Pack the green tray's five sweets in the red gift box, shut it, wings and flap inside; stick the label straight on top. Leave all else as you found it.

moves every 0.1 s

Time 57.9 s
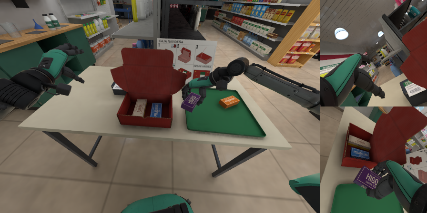C545 R541588346500600500417500556053t515513624i521581625m505581625r488581622l473578609e616548273 L420550355505557582496582443096t515512623i521394624m504394625r488393622l472396602e384570229

R456497492500484500500
R456498497499485501500
R456498502500485501500
R455499504500484500500
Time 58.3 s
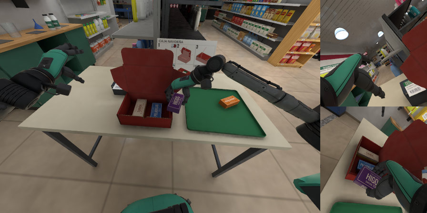C545 R522587344500600499406500534053t515513624i521581625m505581625r488581622l473578609e605555285 L420550355505557582496582443096t515512623i521394624m504394625r488393622l472396602e384570229

R454499505500484500500e462506529
R454499505500485500500t501515498i500492499m500495499
R457498504501486501500
R473499502501491501500
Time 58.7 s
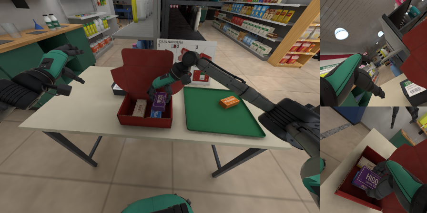C545 R500588346500600499400500509053t516513624i521581625m504581625r488581622l473578609e588557296 L420551355505557582496582443096t515512623i521394624m504394625r488393622l472396602e384570229

hold
hold
hold
R500499499500500500500
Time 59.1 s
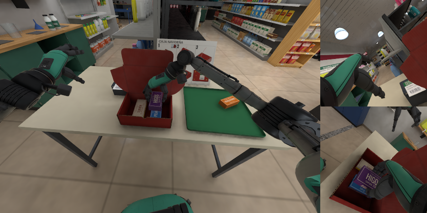C545 R498587346499600500400499506053t516513624i521581625m504581625r488581622l473578609e586557297 L420551355505557582496582443096t515512623i521394624m504394625r488393622l472396602e384570229

hold
R500506502500499500500
R501518507500498500500
R501528508500498500500
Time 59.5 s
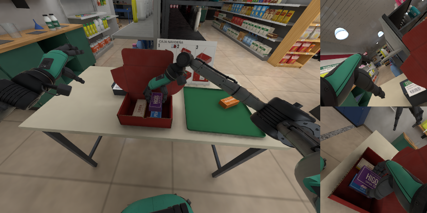C545 R498591348500600500400500504053t516513624i521581625m504581625r488581622l473578609e585559297 L420551355505557582496582443096t515512623i521394624m504394625r488393622l472396602e384570229

R500531504
R500527501t500508500i500496500m500498500r500499500
R500520499t501500500i500499500m500499500r500499500
R500511499t500499500i500501500m500501500r500501500l500501500
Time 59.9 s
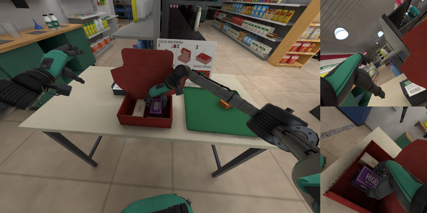C545 R498603349500600500400500503055t516512624i521582625m504582625r488581622l473578609e584563296 L420551355505557582496582443096t515512623i521394624m504394625r488393622l472396602e384570229

R500505500t500499500i500502500m500502500r500502500l500502500
Rt499499500i500503500m500503500r500503500l500503500
Rt500498500i500503500m500503500r500504500l500504500
Rt499492500i500506500m500507500r500507500l500511500
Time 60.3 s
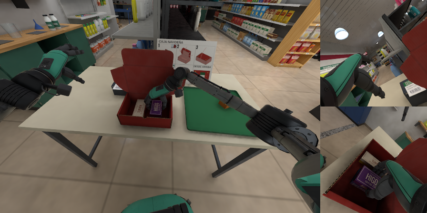C545 R498604349500600500400500503059t516510624i521584625m504584625r488584622l473581609e584564296 L420551355505557582496582443096t515512623i521394624m504394625r488393622l472396602e384570229

Rt499494500m500505500l500509500
hold
Rl500502499
R501488499
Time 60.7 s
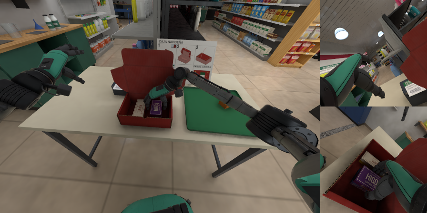C545 R498604349500600500400500503070t515504624i521589625m504589625r488590622l473590609e584564296 L420551355505557582496582443096t515512623i521394624m504394625r488393622l472396602e384570229

R501467499e503485506
R510459498500502500500l501500500
R525468495500507499500l501499501
R540482493500511500500i500501500m500501500r500501500
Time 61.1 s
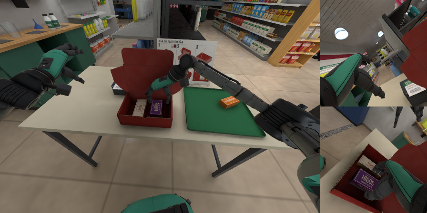C545 R503590348500600500400500508070t515504624i521589625m504589625r488590622l473591608e590558295 L420550355506557582496582443096t515512623i521394624m504394625r488393622l472396602e384570229

R549490492500513500500l499501500
R553495492499514500500t500499500r500501500
R553496493499514500500l499503499
R552498496499514500500i500501500m500501500r500501500
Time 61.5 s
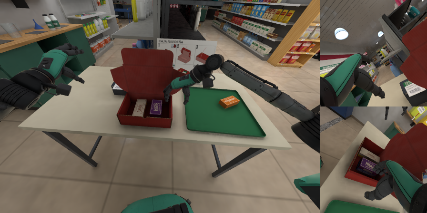C545 R524587345500600500404500528072t515503624i521590625m504590625r488590622l472592608e607554283 L420550355505557582496582443096t515512623i521394624m504394625r488393622l472396602e384570229

R551499501500514500500
R550500505500514500500
R549502509499513499500
R548504513499513499500
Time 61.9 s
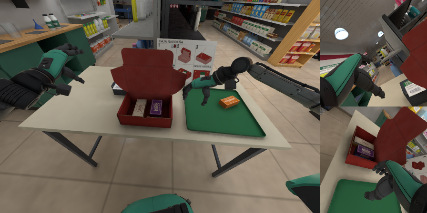C545 R546588347500600500412500547073t515503624i521591625m504591625r488591622l472593608e618547270 L420550355505557582496582443096t515512623i521394624m504394625r488393622l472396602e384570229

R547505517500513500500
R547505520500514500500
R546506520500514500500
R546506520500513500500
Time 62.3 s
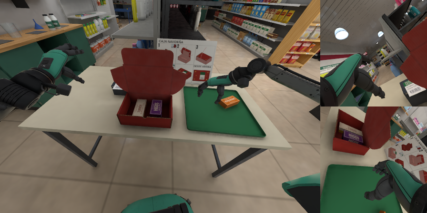C545 R564590353499600500422500562073t515503624i521591625m504591625r488591622l472593608e622544265 L420550355505557582496582443096t515512623i521394624m504394625r488393622l472396602e384570229

R547506519500513499500e503492495
R546505520500514499500e501495499
R546505520500514500500
R546507520500513500500
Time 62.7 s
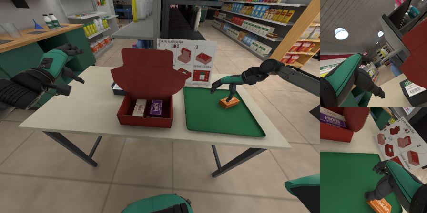C545 R586593363499600499438500578073t515503624i521591625m504591625r488591622l472593608e622542264 L420550355505557582496582443096t515512623i521394624m504394625r488393622l472396602e384570229

R547506520501513500500
R546506520501514499500
R546506519500514499500
R536504515500511500500
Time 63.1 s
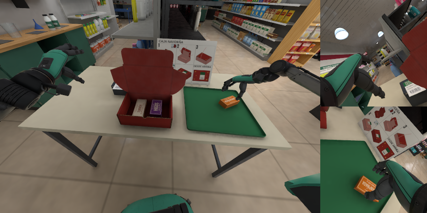C545 R607596371500600499455500589073t515503624i521591625m504591625r488591622l472593608e620545267 L420550355505557582496582443096t515512623i521394624m504394625r488393622l472396602e384570229

R517502507
R503500502
hold
hold
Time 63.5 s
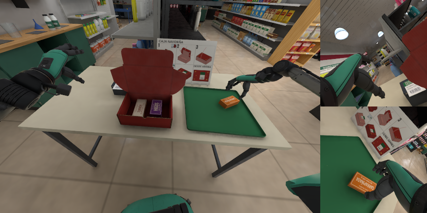C545 R611596373499600500459500591073t515503624i521591625m504591625r488591622l472593608e619546269 L420550355505557582496582443096t515512623i521394624m504394625r488393622l472396602e384570229

hold
R499515497
R498528495500499500500
R498530497
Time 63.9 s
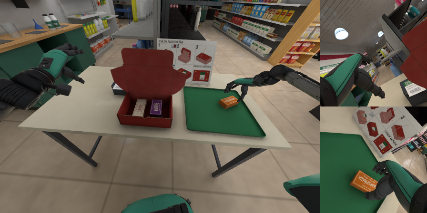C545 R611602372500600500458500591073t515503624i521591625m504591625r488591622l472593608e620547268 L420550355505557582496582443096t515512623i521394624m504394625r488393622l472396602e384570229

R499524499t500503500i500497500m500497500r500497500l500497501
R500518500t500508500i500491500m500492500r500492500l500492501
R500512500t500512500i500488500m500488500r500488500l500489501
R500506500t500501500i500499500m499500500r500494500l500495500
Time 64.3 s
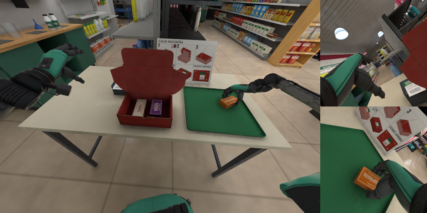C545 R610610372500600500458500591059t515510624i521583625m504584625r488584622l472585609e619549268 L420550355505557582496582443096t515512623i521394624m504394625r488393622l472396602e384570229

R500502500t500506500i500498500m500499500r500494500l500496500
Rt500512499i500494500m500498500
R500500500t501519498i499489499m500493499l500497500
Rr500497500l500498500
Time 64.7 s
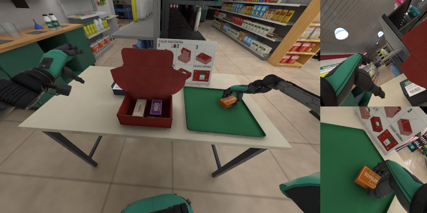C545 R610611372500600500458500591051t515515624i521580625m504581625r488580622l472581609e619550269 L420550355505557582496582443096t515512623i521394624m504394625r488393622l472396602e384570229

Rt501517497i500490499m500494499l500496500
R500497499
R500483499t500517497i500489499
R499468499r500497499
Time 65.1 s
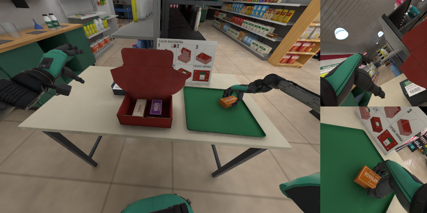C545 R610609371500600499458500591050t516515624i521580625m504580625r487580622l472577609e619549268 L420550355505557582496582443096t515512623i521394624m504394625r488393622l472396602e384570228

R491464496501498500500
R481470492500495499500
R467480487500492500500
R457488482500490500500
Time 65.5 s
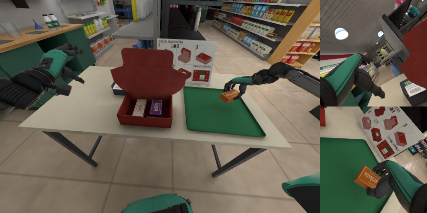C545 R603596369500600500452500588050t516515624i521580625m504580625r487579621l472577609e621544265 L420550355505557582496582443096t515512623i521394624m504394625r488393622l472396602e384570229

R451493479499488500500
R450494479499488500500
R450494479500488500500
R450493479500488501500
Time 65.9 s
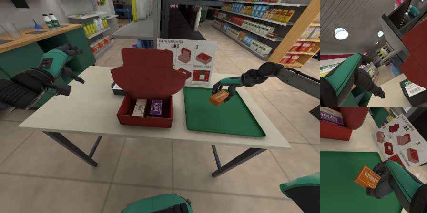C545 R582594360501600500438500578050t516515624i521580625m504580625r487579621l472577609e623542262 L420550355505557582496582443096t515512623i521394624m504394625r488393622l472396602e384570229

R451493480500488501500t499516498i500491499m500496500e499498503
R451493480500488500500
R451493480500488500500
R450494479499488501500
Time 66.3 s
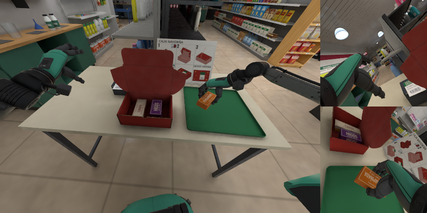C545 R560591351501600500425500566050t515515624i521580625m504580626r487579621l472577609e622543264 L420550355505557582496582443096t515512623i521394624m504394625r488393622l472396602e384570229

R450494481499489501500t499515498
R450494484500489500500i500492499
R452495489500488500500t499514498
R454497493500489500500m500497499
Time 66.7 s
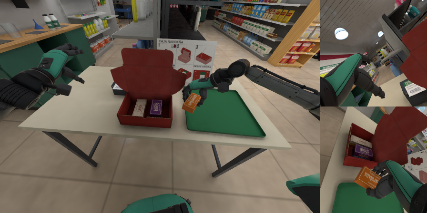C545 R539589345500600500415500552050t515514624i521580625m504580626r487579621l472577609e617549272 L420550355505557582496582443096t515512623i521394624m504394625r488393622l472396602e384570229

R455498496500490501500
R456498499500490501500t500513498e476513526
R456498501500490500500e472510528
R456499503500490500500t500515498e469509528
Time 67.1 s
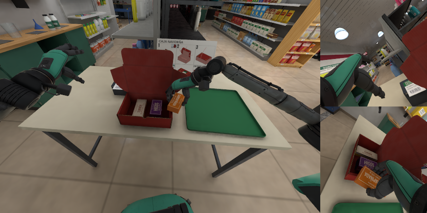C545 R520588344500600500408500538050t515514624i521579625m504580625r487579621l472577609e606555284 L420550355505557582496582443096t515512623i521394624m504394625r488393622l472396602e384570229

R455499504500490501500
R455499504500491501500t500516497m500496499
R456499503501491500500
R456499503501490500500i500492499
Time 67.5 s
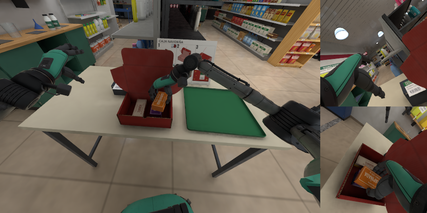C545 R503588345500600499404500526050t515514624i521580625m504580625r487579621l472577609e591558295 L420550355505557582496582443096t515512623i521394624m504394625r488393622l472396602e384570229

R456499503500490500500t500516498
R455498504500491501500
R455499504501491501500
R459499503501491501500
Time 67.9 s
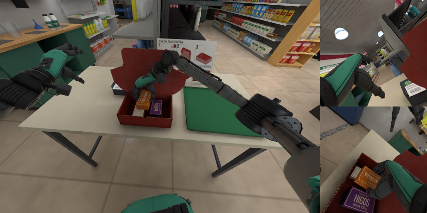C545 R481588347500600499401500510050t515514624i521579625m504580625r487579621l472577609e573558302 L420550355505557582496582443096t515512623i521394624m504394625r488393622l472396602e384570229

R474499501501494500500
hold
hold
hold
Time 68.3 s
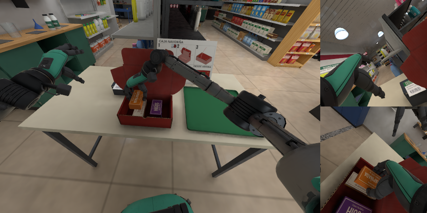C545 R475588348500600500400500505050t515514624i521579625m504580625r487579621l472577609e567558304 L420550355505557582496582443096t515512623i521394624m504394625r488393622l472396602e384570229

hold
hold
R500510504
R500520507
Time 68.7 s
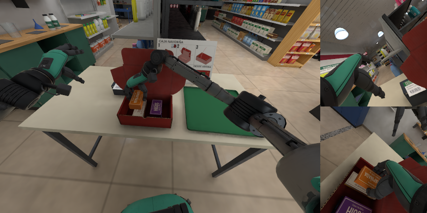C545 R475590348500600500400500505050t515514624i521579625m504580625r487579621l472577609e567558304 L420550355505557582496582443096t515512623i521394624m504394625r488393622l472396602e384570229

R500526505e498507498
R500525502t501512499i499493500m500497500r500498500e500506497
R500520500t500504500i500498500m500499500r500499500e501506497
R500514499t500499500i500501500m500501500r500501500l500501500
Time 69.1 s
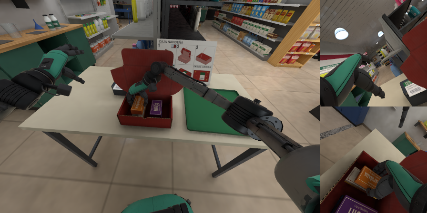C545 R475600350500600500400500505051t515514624i521580626m504580625r487580621l472577609e566561302 L420551355505557582496582443096t515512623i521394624m504394625r488393622l472396602e384570229

R500508499t500499500m500501500r500502500l500502500
R500503500t500498500i500502500m500502500r500502500l500503500
Rt500498500i500503500m500503500r500503500l500503500
Rt500494500i500506500m500506500r500506500l500507500
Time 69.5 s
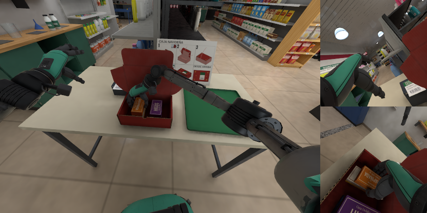C545 R475603350500600500400500505056t515511624i521582625m504582625r487582621l472580609e566562302 L420551355505557582496582443096t515512623i521394624m504394625r488393622l472396602e384570229

Rt500494500i500506500r500507500l501508500
Ri500504500m500504500
Rl501503500
R500494500
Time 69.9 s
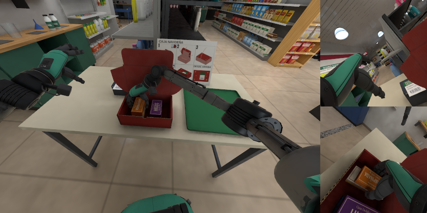C545 R475603350500600500400500505067t515506624i521588625m504587625r487588621l473588609e566562302 L420551355505557582496582443096t515512623i521394624m504394625r488393622l472396602e384570229

R500474500l500502500
R502456499t500501500i500499500r500499500
R510456497499503502500
R518468495499507504500i499500500r500498500l500499500 L505499501
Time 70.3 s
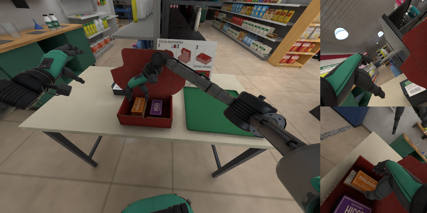C545 R476588349499600500400499507066t515506624i521587625m504588625r487588621l473589609e568558304 L420551355505557582496582443096t515512623i521394624m504394625r488393622l472396602e384570229

R528482493498512507500t500506500i500498500m500498500 L526496506
R535492491498515509500t500503500i500497500m500497500r500497500 L546492512
R539497491498516509500t500503500i500498500m500499500l499500499e551506477 L555489514
R539497491497517509500t500508500i500495500m500497500r500496500l499500499 L556489514500500501500
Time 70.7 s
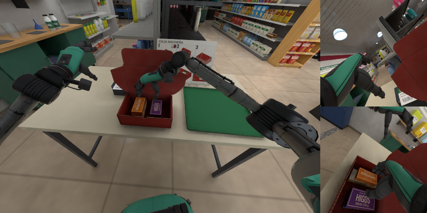C545 R489583346487599500405488527060t515510624i521585625m504585625r487585621l474584610e586560296 L436548359506558582497582442096t515512623i521394624m504394625r488393622l472396602e392577240

R538497490497517509500t500501500i500499500m500499500l499501499 L555490513e533511540
R538497489498516509500t500505500i500497500m500498500r500497500l499500498 L554491513e535507537
R538497489498516509500t500499500i500498500m500498500l499506498 L553491512501500500500e537506534
R538498490497516510500t500503500i500498500m500499500r500497500l499500498 L551492511e537504530
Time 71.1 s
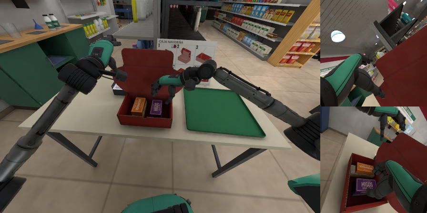C545 R505582342473596502417476550054t515514624i521582625m504584625r487582621l473583610e606558282 L459544365505558582497582443096t515512623i521394624m504394625r488393622l472396602e407581257

R537498490497516509500t500508499i500495500m500497500l499498499 L543496507
R536497491498516509500t500502500i500496500m500495500r500497500l500496500 L534500502
R534497493498516509500l500497500 L527504497
R532497498498516509500t500501500m500499500r500498500 L521507494
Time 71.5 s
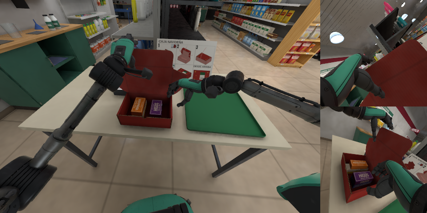C545 R520580338461592507436467570046t515517624i521577625m504579625r487579621l472581609e620548265 L474544367505558582497582443096t515512623i521394624m504394625r488393622l472396602e419582264

R526498503498516509500t500499500m500498500 L511512488
R519499506497516509500 L502516482
R515498508497517509500 L497515477
R515498509498517509500 L497514475e489509482
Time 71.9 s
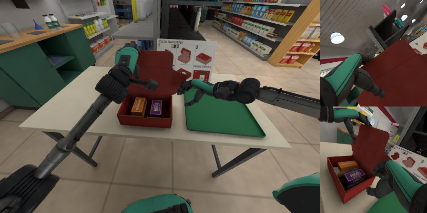C545 R530579341451586515460463584045t515517624i521577625m504577625r487578621l472580609e625538257 L477549360505557582497582444096t515512623i521389622m504394625r487393621l472396602e419587259

R515498511498517510500 L498517476i500506502
R514498513498517510500 L498520478i500508503
R513499515498517510500 L498524481i499511505r500503501
R513499516498517510500 L498527482i499514506r500505502
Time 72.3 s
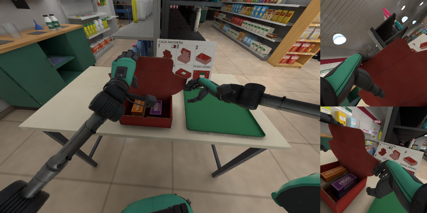C545 R535578346445580524484461591045t515517624i521577625m504577625r487578621l472580609e626534255 L476552351505555583497584445096t515512623i521385620m504393625r487389620l472395602e415591250

R514498516498517510500 L499531483i499518507r500507503
R514498516498517509500 L499534486495500501500i500521508m500502501r500509503
R513499516498517509500 L498531487i500520507m500503501
R513498515498517510500 L498526487m500503501r501504501
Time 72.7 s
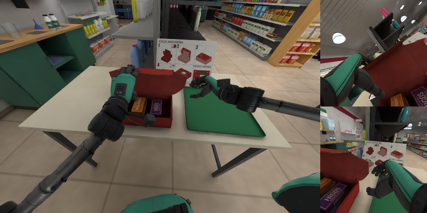C545 R541577352442572538515464592045t515517624i521577625m504577625r487578621l472580609e626535254 L476563341505556583496583444096t515512623i521396625m504393626r487396622l472395602e413595239

R512497514498517510500 L499527492498500500500m500501500r500499500
R511498514498517509500 L500525499i500507502r500497499e498502489
R509499515498517509500 L500510503i500505501m500499499
R507499516498517509500 L499492503i500503501r500498499
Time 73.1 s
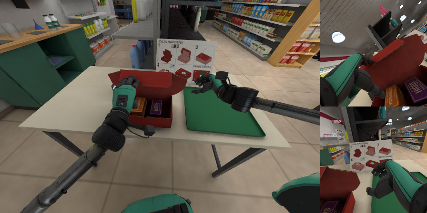C545 R546576359444565550542471586045t515517624i521577625m504577625r487578621l472580609e625539257 L475571339505556582496583444096t515512623i521401626m504394626r487394622l472395602e412596234

R504500515498517510500 L495478499i500501500
R503500514498517510500 L488472497i500498499
R502499514498516509500 L474475496i500496499
R500499514498516509500 L463481499499499498500t500497501m500504500r500503500l500502501
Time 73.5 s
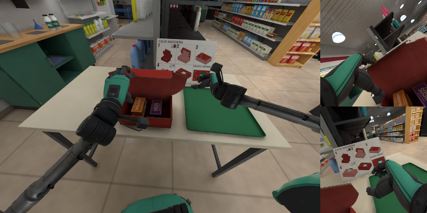C545 R548576366448559562566481573045t515517624i521577625m504577625r487578621l472580609e621549263 L470560338505557582496582443096t515512623i521403627m504394625r487393622l472395602e407593237

R498500514498517509500 L464492505497497491500t500495502i500496499m500502501r500507500l500505503e481489492
R497500515498517509500e480525522 L471501512495495485500t500492502i500501500m500503501r500507500
R497501516498517509500e478523523 L475506518494494483500t500490503i500504501m500504501
R497500514499515509500 L476508520494494483500t500498500i500499500m500502500r500502500l501500500
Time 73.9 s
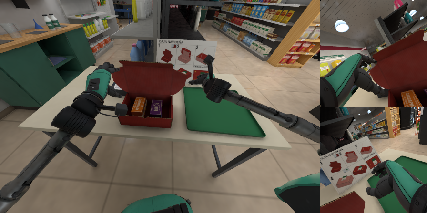C545 R547575373457555572583493555045t515517624i521577625m504577625r487578621l472580609e613560272 L457560342511561579514577438090t515505625i521401626m504397626r488400622l472400605e403590234

R498500508499509505500 L475510520495494482500t500498499i500502499m500504499r500504500l500504502
L475509519495493482500t500497499i500505499m500506499r500505500l500504502
R500499499500501500500 L476509519494493483500t500494500i500507500m500505500r500502500l500503501
R500500499 L476509520494494483500t500495500i500502500r500503500l500503501
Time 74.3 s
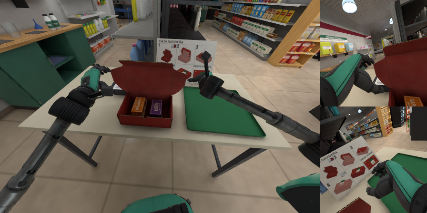C545 R547575375461554575588497548045t515517624i521577625m504577625r487578621l472580609e610563275 L447564351521563575539565435080t515500625i521406626m504403625r488405621l472404607e406592236

L475510520495494483500t500501499i500501499m500503500r500503500l500502501
L475510520495494483500t499496499i500506499m500508500r500508500l500505502
L475510519494494483500t499492499i500510500m500512500r500505500l500506501
L475509519494493483500t500494500i500503500m500502500r500505500l500503501e504498511
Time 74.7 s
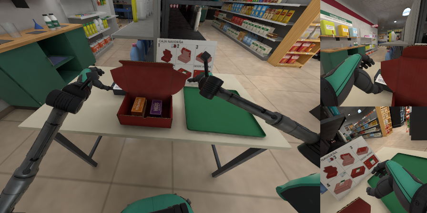C545 R547575375461554575588497547045t515517624i521577625m504577625r487578621l472580609e609563275 L436569359531562572559546434069t515495624i521412625m504411625r488411621l473411609e409593239

L477509520495493483500t501482499i500509500m500505499r500506500l500504500
L480508522495494483500t500497500i500505500m500504500l500503500
L485507525494494482500t500496500m500510500r500505500l500504500
L490505530494494483500t499500500i500504500m500505500r500505500l500504500
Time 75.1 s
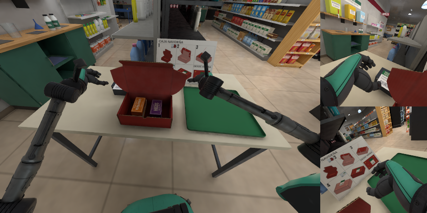C545 R547575375461554575588497547045t515517624i521577625m504577625r487578621l472580609e609563275 L428573369541558570574523437053t515486624i521419625m504417625r488417621l473416609e412592246

L498503536495494484500m500505500r500505500l500504500
L504500536496494486500t500493500i500504500m500501500r500504500
L505499523497496491500t501484498i500508499m500504499
Lt500498500i500502500m500501500
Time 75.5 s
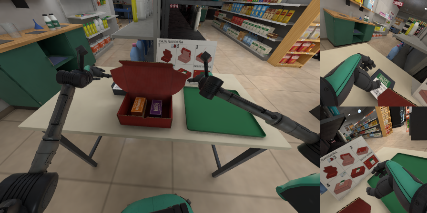C545 R547576375461554575588497547045t515517624i521577625m504577625r487578621l472580609e609563275 L429574382548554569581503441041t515479624i521424625m504422625r488422622l473420609e420588258

Lt500504500i500498500
hold
hold
R500500499 L501500499
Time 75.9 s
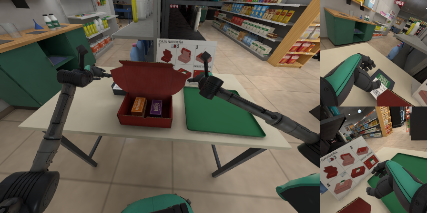C545 R547575375461554575588497548045t515517624i521577625m504577625r487578621l472580609e609563275 L429574382548554569581503442045t515483624i521423625m504422625r488422622l473420609e420588258

R493500493499500500500 L505500494499500500500
R487500486 L509500487498500500500
R485501482499501500500 L510500481e498507489
R487501480 L510500479500499500500e498509486
